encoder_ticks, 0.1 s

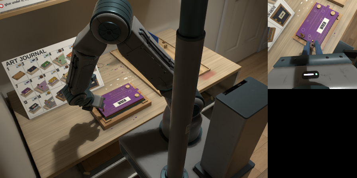R joints -68 28 -19 129 -41 43 -41, 378 190 124, 34 -49 -80, -81 -58 1, 18. Torso joints 555. Base. Camera -352 448 863, 64 -39 -66, -56 -83 -5
1277,2370,1828,3512,1582,2532,1585,18,555,0,0,2048

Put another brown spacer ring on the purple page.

1278,2370,1827,3514,1580,2529,1585,0,555,0,0,2048
